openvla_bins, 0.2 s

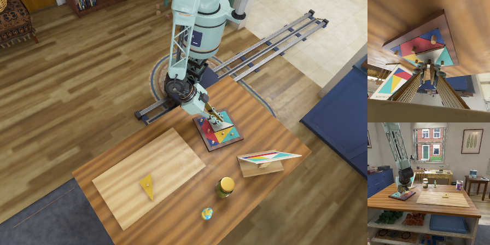R 181 -8 1227, 65 51 57, 21 -84 51, 9. Base. Camera 1099, 9 -50 -86

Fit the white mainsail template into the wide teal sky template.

128 130 131 128 128 128 11 128 128 128
